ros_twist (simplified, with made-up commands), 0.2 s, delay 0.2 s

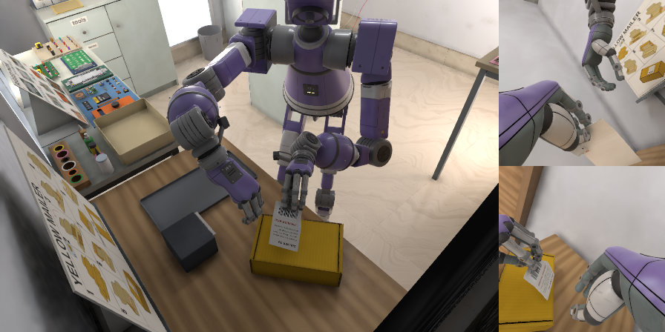R 667 -25 259, 1 2 -100, 37 93 3, 20, tips 15 30 124, 21 64 126, 4 64 126, -13 65 122. L 589 58 198, 88 10 -47, -47 -5 -88, 0, tips 15 -43 123, 27 -50 124, 4 -54 126, -12 -46 120. Base. Camera 1105 178 883, -65 -27 -71, -31 95 -8

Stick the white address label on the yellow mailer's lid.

right_twist: {linear: {x: -0.008, y: 0.005, z: -0.026}, angular: {x: 0.00, y: 0.00, z: 0.00}}
right_gripper: {position: 0.020}
right_thumb: {thumb_x: 0.000, thumb_y: 0.000, thumb_z: 0.000}
right_index: {index_x: 0.000, index_y: 0.000, index_z: 0.000}
right_middle: {middle_x: 0.000, middle_y: 0.000, middle_z: 0.000}
right_ring: {ring_x: 0.000, ring_y: 0.000, ring_z: 0.000}
left_twist: {linear: {x: 0.002, y: 0.003, z: -0.018}, angular: {x: 0.00, y: 0.00, z: 0.09}}
left_gripper: {position: 0.000}
left_thumb: {thumb_x: 0.000, thumb_y: 0.000, thumb_z: 0.000}
left_index: {index_x: -0.001, index_y: 0.008, index_z: -0.005}
left_middle: {middle_x: 0.000, middle_y: 0.000, middle_z: 0.000}
left_ring: {ring_x: 0.000, ring_y: 0.000, ring_z: 0.000}
cmd_vel: {linear: {x: 0.000, y: 0.000}, angular: {z: 0.00}}
